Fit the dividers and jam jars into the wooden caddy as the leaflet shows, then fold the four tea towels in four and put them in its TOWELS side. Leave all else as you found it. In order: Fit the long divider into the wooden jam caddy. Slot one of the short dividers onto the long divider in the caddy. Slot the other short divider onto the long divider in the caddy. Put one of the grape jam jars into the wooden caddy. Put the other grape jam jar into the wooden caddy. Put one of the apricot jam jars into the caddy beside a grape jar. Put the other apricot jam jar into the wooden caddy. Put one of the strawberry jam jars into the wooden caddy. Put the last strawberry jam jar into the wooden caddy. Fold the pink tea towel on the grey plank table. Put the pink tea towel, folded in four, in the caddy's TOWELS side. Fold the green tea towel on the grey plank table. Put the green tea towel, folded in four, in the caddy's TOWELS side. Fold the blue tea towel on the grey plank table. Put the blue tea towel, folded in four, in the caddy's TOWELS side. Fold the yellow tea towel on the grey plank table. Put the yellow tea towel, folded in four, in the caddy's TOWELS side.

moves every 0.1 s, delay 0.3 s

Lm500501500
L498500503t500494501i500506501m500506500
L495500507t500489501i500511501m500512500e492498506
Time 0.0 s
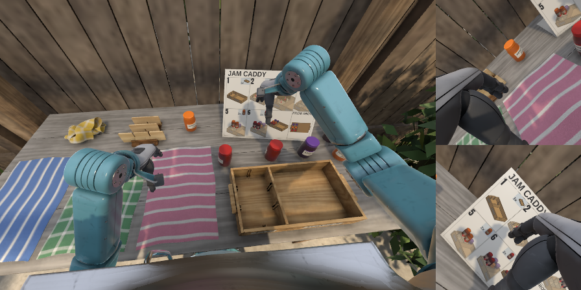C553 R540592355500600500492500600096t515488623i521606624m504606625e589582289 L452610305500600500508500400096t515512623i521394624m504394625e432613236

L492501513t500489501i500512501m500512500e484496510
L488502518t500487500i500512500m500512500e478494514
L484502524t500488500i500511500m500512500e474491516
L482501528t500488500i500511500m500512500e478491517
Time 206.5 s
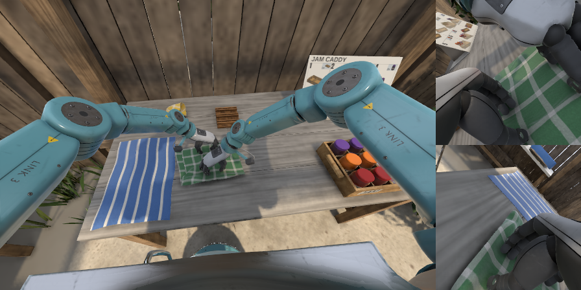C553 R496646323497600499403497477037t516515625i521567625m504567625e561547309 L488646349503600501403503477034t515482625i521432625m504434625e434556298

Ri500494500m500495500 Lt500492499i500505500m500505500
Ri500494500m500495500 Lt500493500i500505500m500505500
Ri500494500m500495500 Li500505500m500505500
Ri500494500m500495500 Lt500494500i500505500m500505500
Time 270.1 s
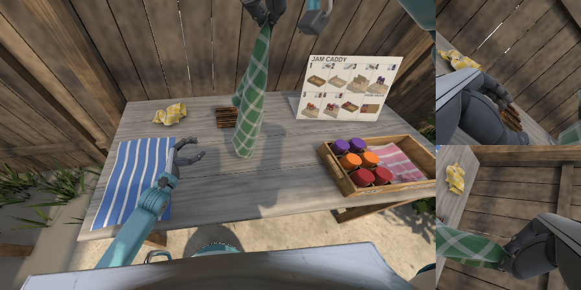C553 R526527346542567561418500557000t515543623i522550626m504546625e591524301 L482615331586500551551500414051t515486624i521420625m504421625e427613219

hold
hold
hold
hold
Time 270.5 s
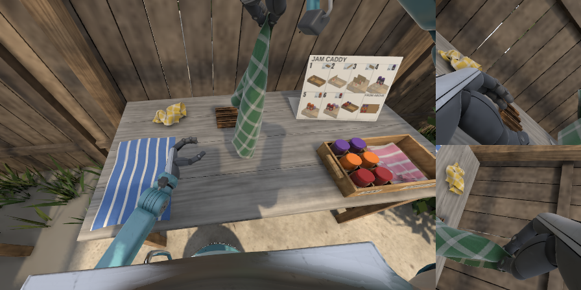C553 R526527346542567561418500557000t515543623i522550626m504546625e591524301 L482615331586500551551500414051t515486624i521420625m504421625e427613219

hold
hold
hold
hold
hold
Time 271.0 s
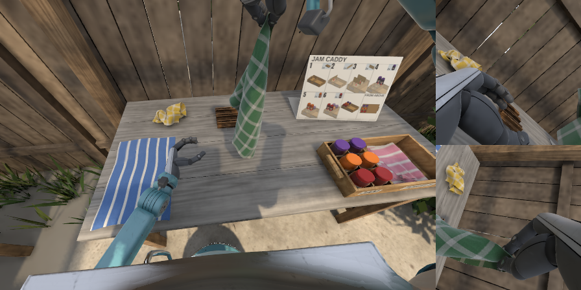C553 R526527346542567561418500557000t515543623i522550626m504546625e591524301 L482615331586500551551500414051t515486624i521420625m504421625e427613219

hold
hold
hold
hold
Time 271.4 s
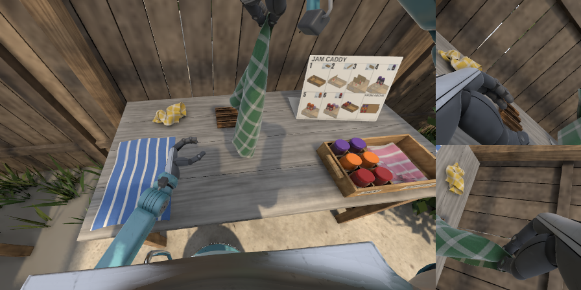C553 R526527346542567561418500557000t515543623i522550626m504546625e591524301 L482615331586500551551500414051t515486624i521420625m504421625e427613219

hold
hold
hold
hold
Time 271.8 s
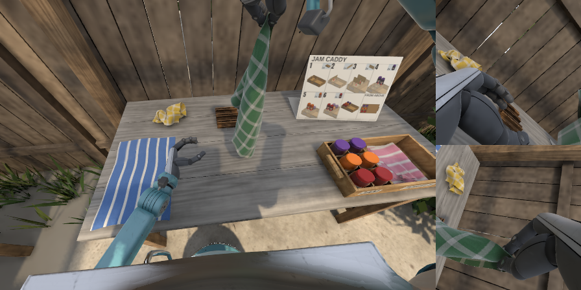C553 R526527346542567561418500557000t515543623i522550626m504546625e591524301 L482615331586500551551500414051t515486624i521420625m504421625e427613219

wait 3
R501500500501497500500 L501500501t500495500i500505500m500505500
R501500500501495500500 L501500501500502500500
R502500499500491500500 L503500502500503500500t500499500i500501500m500501500
R501500499500488499500e514505494 L503499502500504500500t501491499i500505499m500502499
